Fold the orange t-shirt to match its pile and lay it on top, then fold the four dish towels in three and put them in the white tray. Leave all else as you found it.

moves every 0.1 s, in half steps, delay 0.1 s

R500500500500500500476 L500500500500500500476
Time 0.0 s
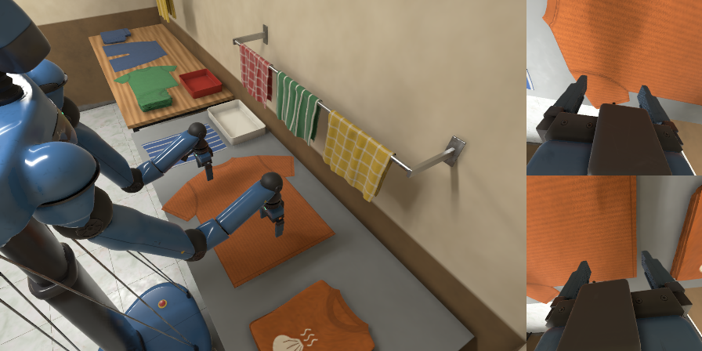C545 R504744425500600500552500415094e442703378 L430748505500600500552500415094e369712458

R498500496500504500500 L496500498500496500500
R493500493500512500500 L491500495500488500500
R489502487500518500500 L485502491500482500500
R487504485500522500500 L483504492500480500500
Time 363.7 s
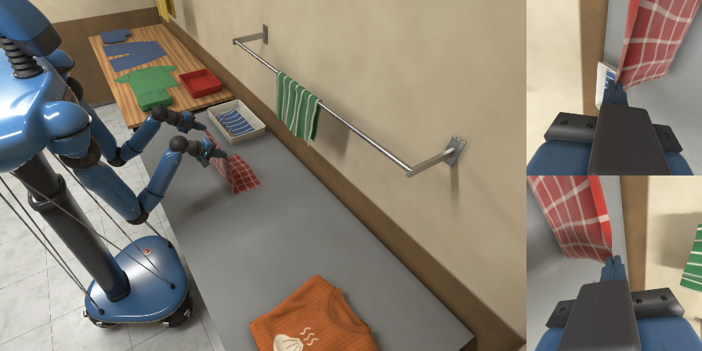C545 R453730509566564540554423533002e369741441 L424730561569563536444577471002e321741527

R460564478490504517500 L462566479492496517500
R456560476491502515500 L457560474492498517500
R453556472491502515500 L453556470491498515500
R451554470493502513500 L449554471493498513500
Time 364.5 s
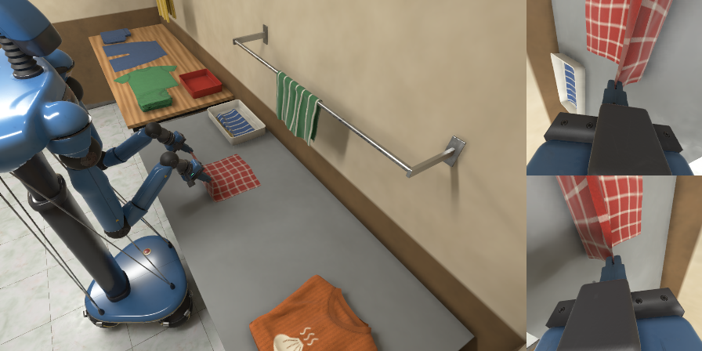C545 R432756498553579530569439539002e354742425 L403756550553579530431561461002e299742523

R455550474497500506500 L455552474497500508500
R455548474497500506500 L458550476497500506500
R458548476497500506500 L458548476497500506500
R460548478497500506500 L458546476497500506500
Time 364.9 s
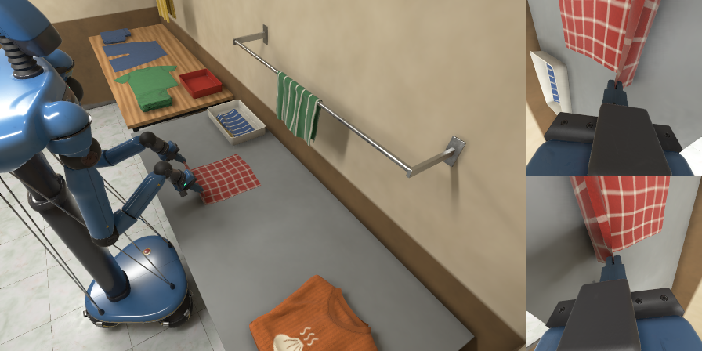C545 R422767492549583528572444541002e347741415 L393767544549582528428557460002e287741522

R460544478 L460544478496500504500
R462542479498500504500 L462542479
R464540479 L464540479498500502500
R468538481498500502500 L468538481498500504500
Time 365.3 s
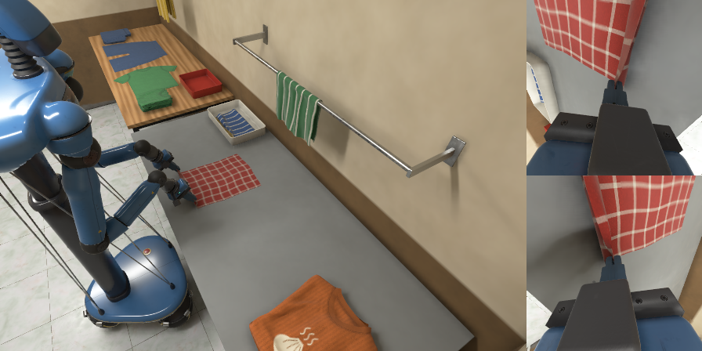C545 R413777487547584526573446541002e342738406 L384777539547584527427554459002e277738523

R470532485498500502500 L472532485
R483518490 L483520492
L494506497
R500500500
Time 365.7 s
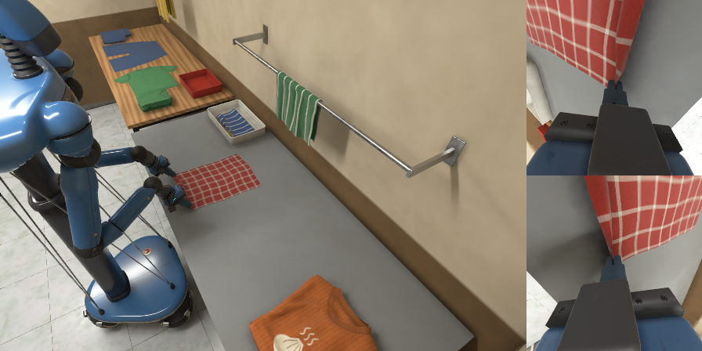C545 R409781485546585526574447542002e341736402 L380781537546585526426553459002e273737525

hold
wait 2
R502502502 L502500502
L504502502
hold
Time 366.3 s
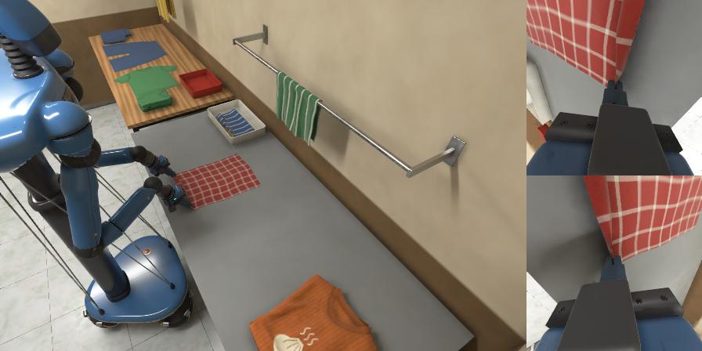C545 R410782485546585526574447542002e341737402 L381781537546585526426553459002e274737524

hold
hold
R491500495 L489500495
R483502490498500502500 L481502490498500502500
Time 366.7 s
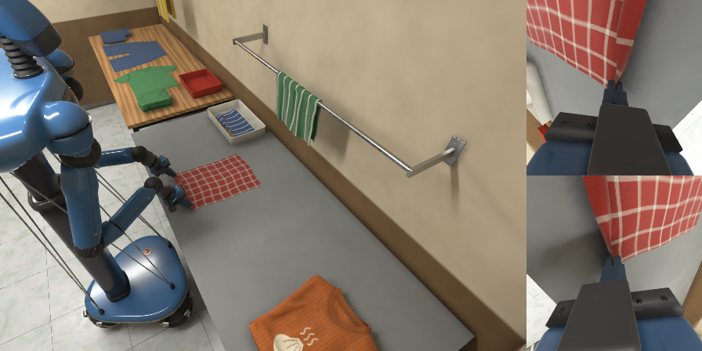C545 R409782485546585526574447542002e341736401 L380782537546585526426553458002e273737525

R479502486498500504500 L477502488496500504500
R477504486 L473502486
R477504486498500502500 L475502486498500502500
R481502488498500502500 L481502490498502502500
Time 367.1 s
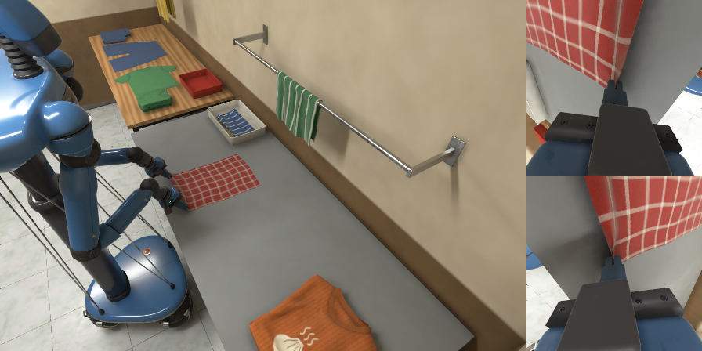C545 R404782482545586525575449542002e340735397 L375782534544586525425551458002e269735527

R489500493 L489502495
hold
hold
hold
R500500500500500500517 L498500500500500502518
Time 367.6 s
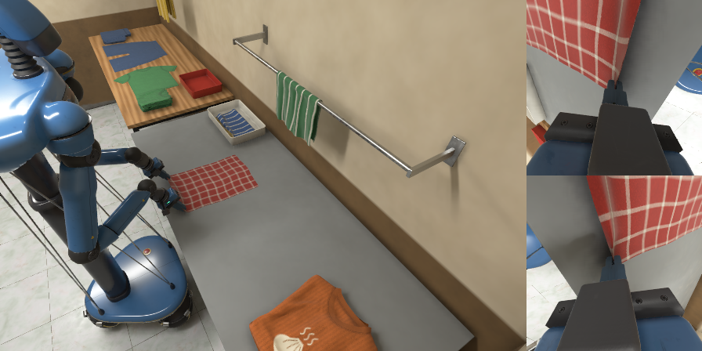C545 R403782481544586525575450542002e340734396 L373782533544586524424550458002e268734527

hold
hold
hold
hold
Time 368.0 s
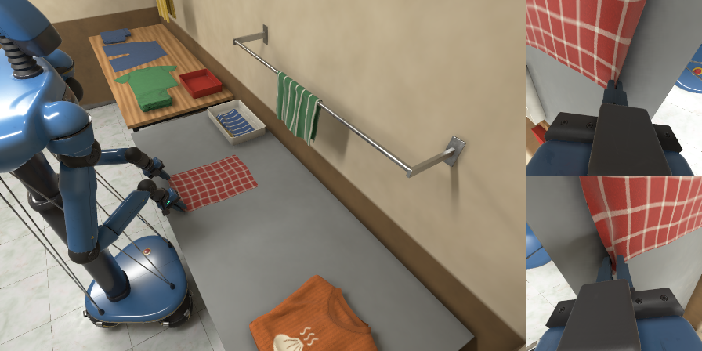C545 R403782481544586525575449542019e340734395 L373782533544587524424550458011e268735527

hold
hold
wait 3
R492490497498500502500 L493490495
R485482491 L487482491498500502500
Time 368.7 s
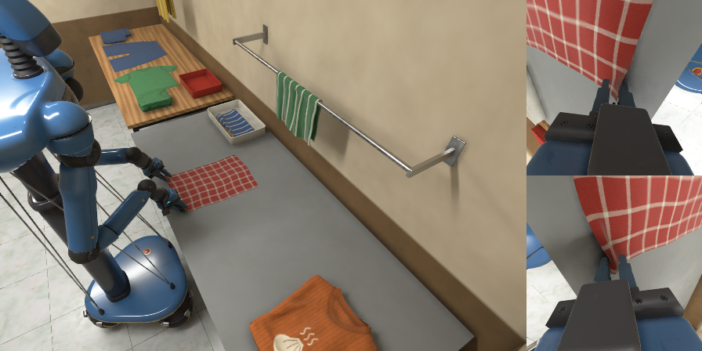C545 R402782481543587524576450542019e340734395 L373782533544587524424550458020e268734528

R485478491498500504500 L487478491498500504500
R489476493497500506500 L491476493496500504500
R496476498497502506500 L498476498497500506500
R500478502497502506500 L502478502497500506500
